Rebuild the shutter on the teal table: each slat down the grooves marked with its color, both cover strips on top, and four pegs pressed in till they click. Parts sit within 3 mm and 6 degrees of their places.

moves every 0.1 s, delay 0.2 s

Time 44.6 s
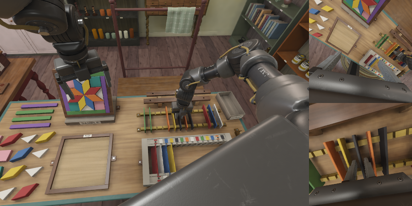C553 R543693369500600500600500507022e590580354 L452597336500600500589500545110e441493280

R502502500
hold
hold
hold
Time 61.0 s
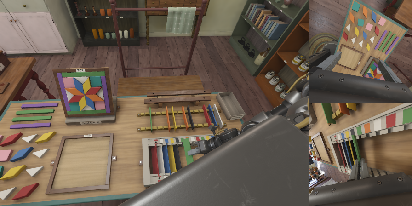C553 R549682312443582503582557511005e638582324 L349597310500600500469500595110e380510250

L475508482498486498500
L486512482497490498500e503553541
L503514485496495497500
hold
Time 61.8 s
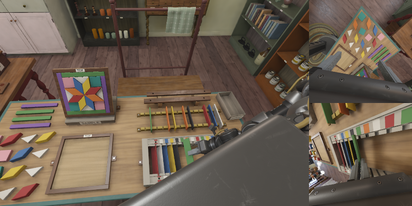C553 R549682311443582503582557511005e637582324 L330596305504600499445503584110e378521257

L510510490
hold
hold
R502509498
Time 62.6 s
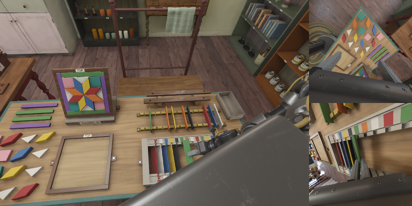C553 R549684311442582502581557511005e636583324 L330595305503600500445501583110e377520256

R488523500495499500500
R486524500
R489520499
R494513498 L513511489
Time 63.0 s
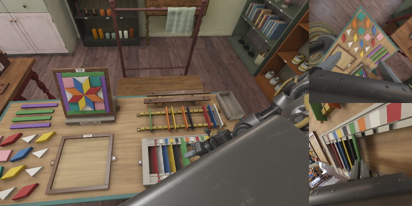C553 R545691311443582496582558506005e632587327 L330595305503600501444501583110e377520256

L513511489498500501500
hold
hold
R501503500
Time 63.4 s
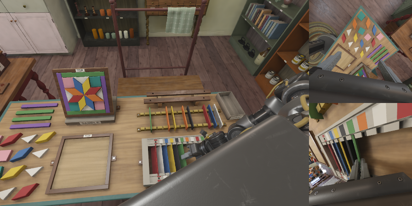C553 R543694311443582496582557506005e628592328 L330596305503600500444502583110e377520256

hold
hold
R502504499 L512509490
hold
hold
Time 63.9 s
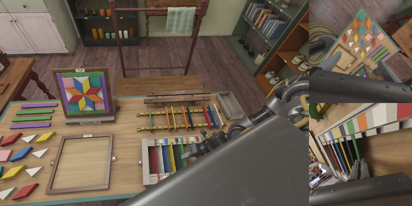C553 R543694311443582496582557506005e628592328 L330596305504600500445502583110e377521256

R502503500
L512510490498500502500
hold
R501503500500500500510
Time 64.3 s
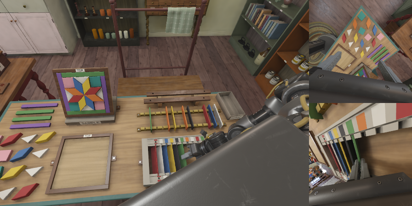C553 R543694311443582496582558506005e628592328 L330596305504600500444502583110e377520256

R501503500500500500507 L513510491
hold
R501503499 L512510490
R505496501
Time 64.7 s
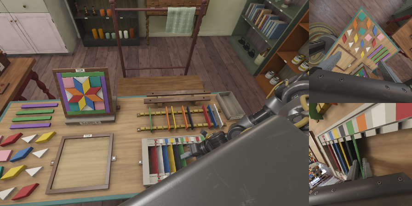C553 R543694311443582496582557506015e628592328 L330596305503600500445502583110e377520256

R512485505
R513477517
R507478532e495476517
R496485545499500497510
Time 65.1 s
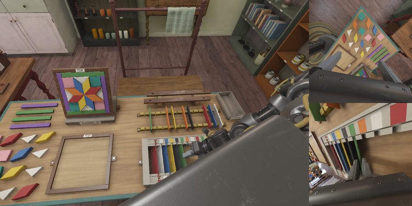C553 R546690312443582496582557507012e630589327 L330596305503600500444502583110e377520256

R488495550500500490500 L512511491498500502500
R482501552500500484500 L511512491
R481504551501500481500
R480504551501500481500e427497549
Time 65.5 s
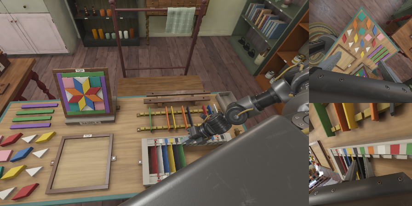C553 R543684330450586497586551507022e630580332 L330596305503600500444502583110e377521256

R480505550502500481500e417496548 L512509489
R480505551502500480500
R481505550501500480500
R481504547501500482500 L512510491
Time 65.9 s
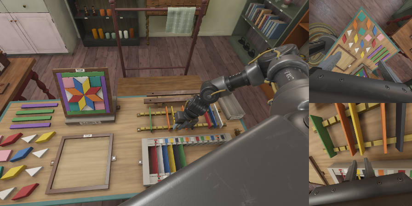C553 R536685350473596498596527507022e612579345 L330596305503600499445502583110e377521256

R482503542501500483500
R486502532501500487500
R492502519
R499502507 L513509490
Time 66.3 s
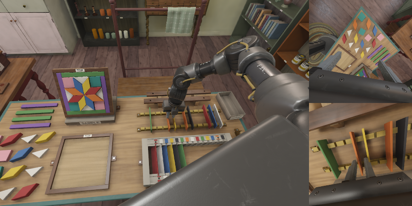C553 R529686368496600499600504508022e588577355 L330596305503600499445503583110e377521256

R502502501
hold
hold
hold
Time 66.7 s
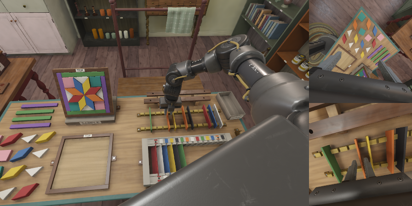C553 R527686371500600500600500507022e580577357 L329596305503600499445502583110e377521256

hold
L512510490498500503500
hold
R503501500 L514510490
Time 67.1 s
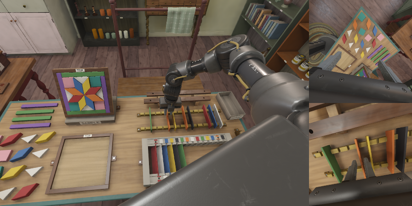C553 R527686371500600500600500507022e580577357 L330596305503600499445503583110e378521256

hold
R502501500
hold
L514512488
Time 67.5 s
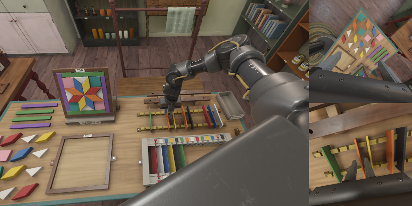C553 R527686371500600500600500507022e580577357 L329596305502600500444501583110e377520256

R502503499 Le504522519
R502509495
R502516491
R502520492
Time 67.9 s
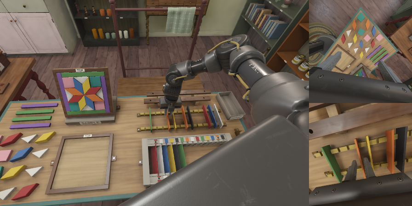C553 R527686371500600500600500507022e580577357 L329596305501600500444501583110e377520255

R501519496 L515515488
R501513498
L515514487496502500500
hold
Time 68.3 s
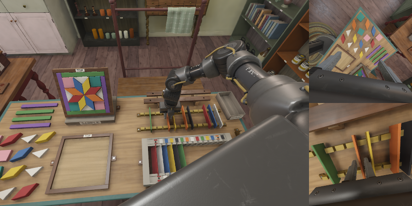C553 R527692368500600500600500507022e579582355 L329595305501600501444500583110e377519254

R502502500500500500478
L515512489
hold
L514513489
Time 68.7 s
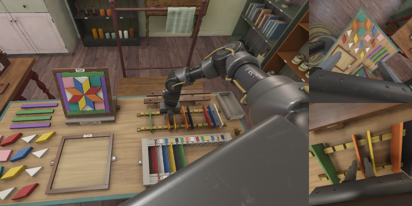C553 R527693368500600500600500507021e578582355 L330596305502600499444502583110e377520255

hold
hold
R501498500
R502484500e477485506
R503469498500500501500 L515513488
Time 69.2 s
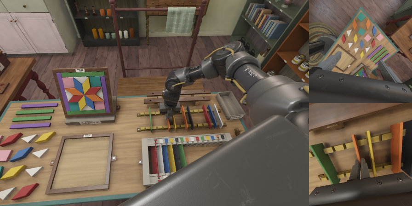C553 R527693368500600500600500507005e578582355 L330596305502600500444501583110e377520255

R510464485500500505500
R518470470500499509500 L515513487496501501500
R526484457501499514500
R530496450500499517500
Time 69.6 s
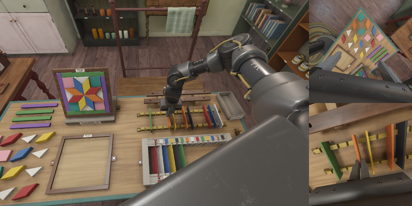C553 R528683366498600500600502507005e584575356 L330596305502600500444501583110e377520254

R532503447500499518500
R530504446500499518500e541507478
R529503445500499518500e538506475 L513513488
R529503444499499518500
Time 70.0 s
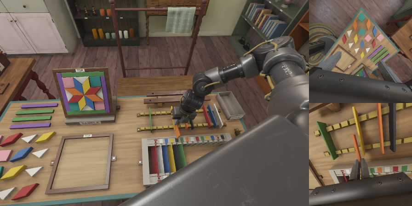C553 R537678348479598502597521509005e610575347 L330596305502600499445502583110e377520256

R529503445499499518500
R530504446500500517500 L514513487497501501500
R527509452500500515500
R521514462500500512500
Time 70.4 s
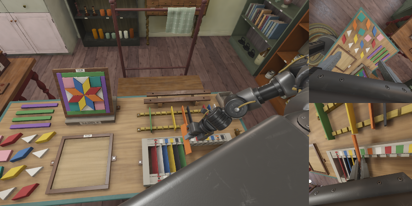C553 R548678327457590502590543510005e633575331 L330596305502600499444502583110e377520255

R512515478500499508500
R505512491
R501508499
hold
